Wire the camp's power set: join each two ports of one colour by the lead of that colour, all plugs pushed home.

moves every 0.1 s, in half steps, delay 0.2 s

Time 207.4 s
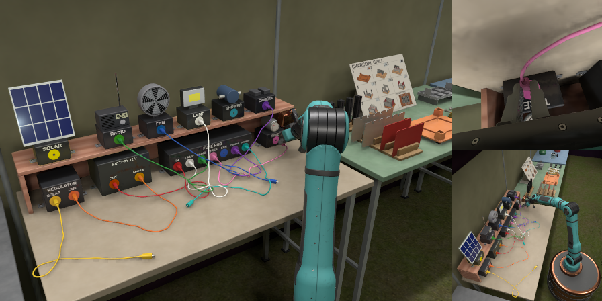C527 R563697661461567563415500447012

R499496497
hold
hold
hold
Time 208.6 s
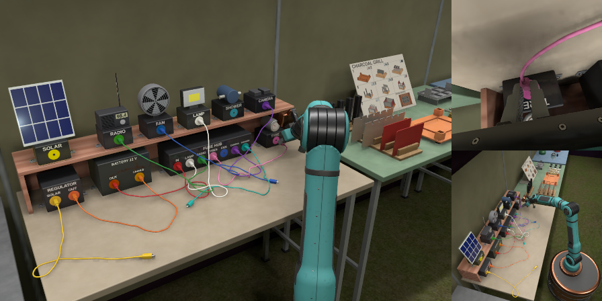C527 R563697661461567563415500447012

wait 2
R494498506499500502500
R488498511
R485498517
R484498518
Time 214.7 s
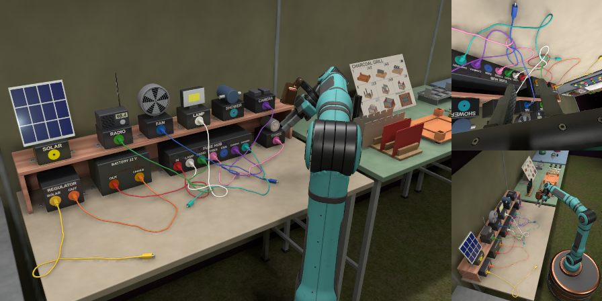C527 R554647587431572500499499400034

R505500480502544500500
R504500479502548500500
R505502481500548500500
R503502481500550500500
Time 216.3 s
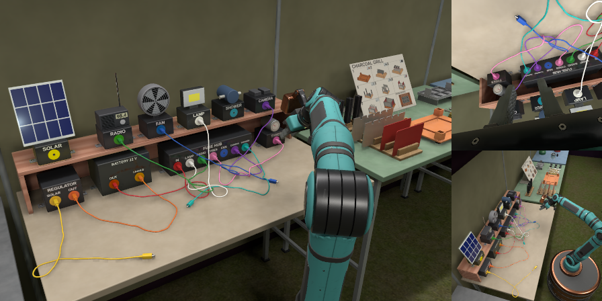C527 R556651578472571564408499460034

R499508491503550499500
R500508494500550500500
R499510494500550500500
R499510494500550500500
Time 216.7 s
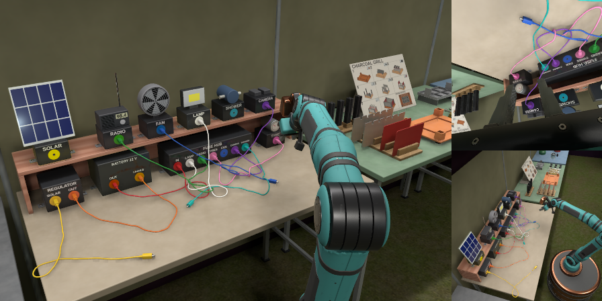C527 R556653577489571570401500485034

R498510496502550500500
R496510498502550500500
R496510498502550500500
R496512499502552500500
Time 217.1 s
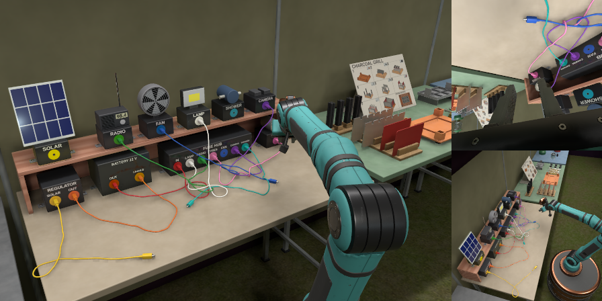C527 R556655576512571569401500517034

R496514499502552500500
R494516502502552499500
R493516503500550500500
R491516504500550500500
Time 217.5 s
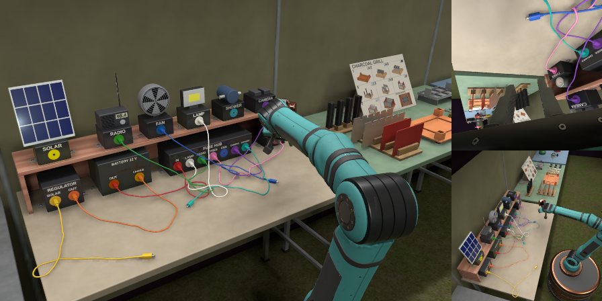C527 R555658576532570563411500545034

R490516506500550500500
R489516505501550497500
R488518507500550497500
R485520508499550499500
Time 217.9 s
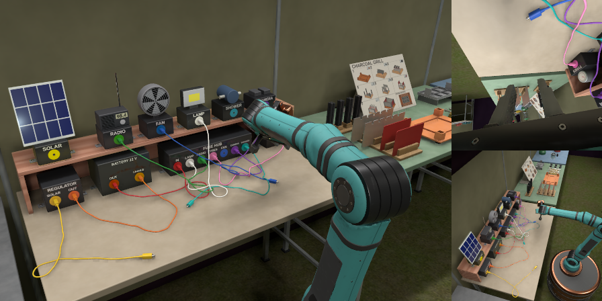C527 R553660578547570553425500567034

R487520510500550500500
R485522511500550500500
R483522513500550500500
R482524515500550500500
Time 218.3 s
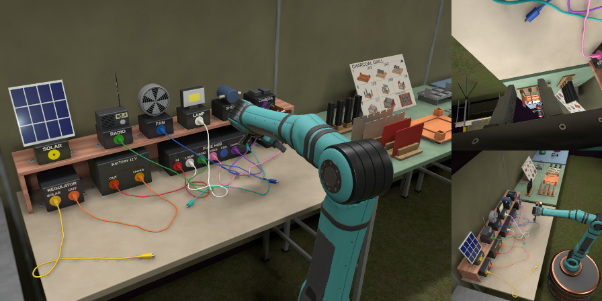C527 R551664579561570537448500585034

R481524515500550500500
R480526517499550497500
R478526520499550497500
R476528521499550498500
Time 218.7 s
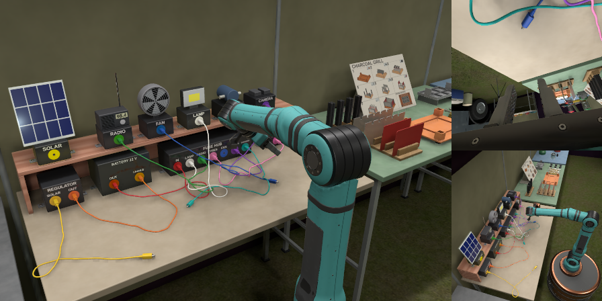C527 R547669583570570516478500598034

R476528522500550500500
R475530524500550500500
R477534523500550500500
R479538523500550500500
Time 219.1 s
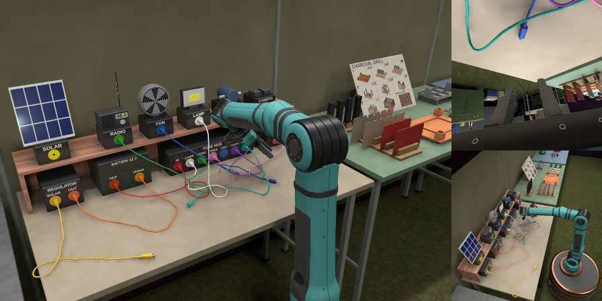C527 R543675587572570495508500600034

R482546520500548498500
R487552517500544498500
R494552510498534501500
R503544503498522501500
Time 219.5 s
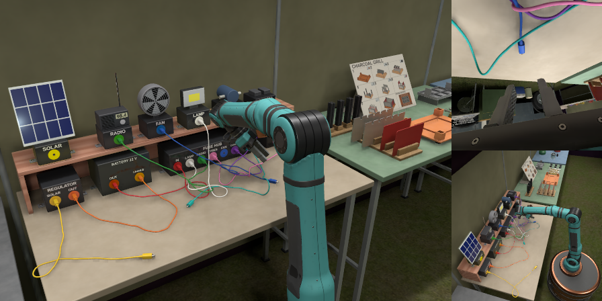C527 R539683590568569475534500594034

R506528500
R504514498500504500500
hold
hold
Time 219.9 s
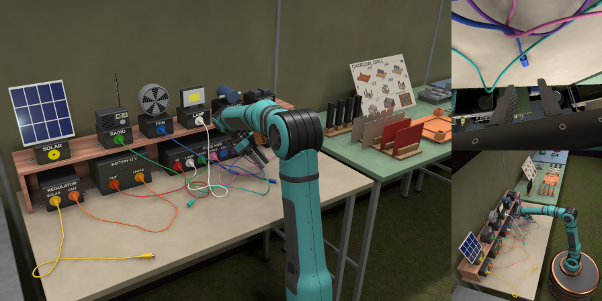C527 R540688591566569470541501591034

R501498497
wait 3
R502498499
hold
hold
R509504496500500500487
R516514493
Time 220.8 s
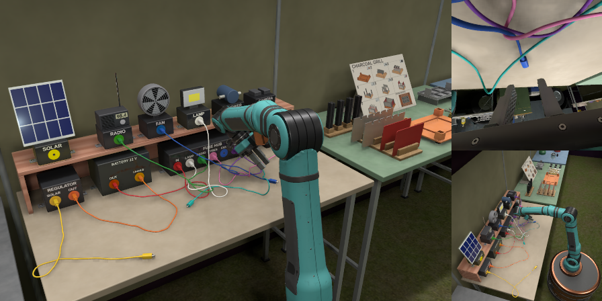C527 R540688591566569470541500591034

R527530488
R536544482503502501500
R536552482
R530552484
